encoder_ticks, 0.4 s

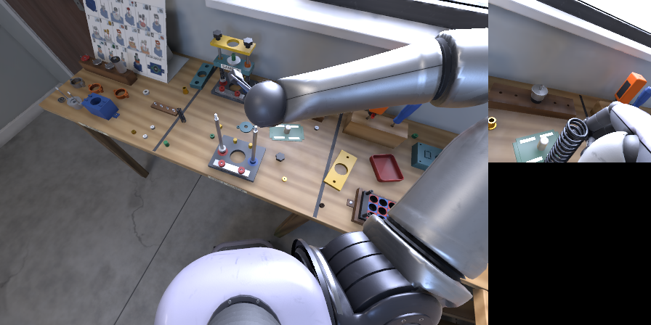R joints 139 40 52 134 76 85 -23, 445 -112 233, 36 19 -91, 46 -89 0, 7, tips 14 25 104, 13 53 105, 6 37 56, -9 36 49. Torso joints 814. Base. Head -6 63. Camera 114 -8 616, 45 -4 -89, -10 -99 0
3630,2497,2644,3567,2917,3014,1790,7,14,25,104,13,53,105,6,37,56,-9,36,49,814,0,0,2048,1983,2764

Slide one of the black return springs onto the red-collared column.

3603,2332,2763,3428,2984,2951,1679,0,14,30,103,14,49,104,6,37,57,-9,36,49,813,0,0,2048,1984,2762
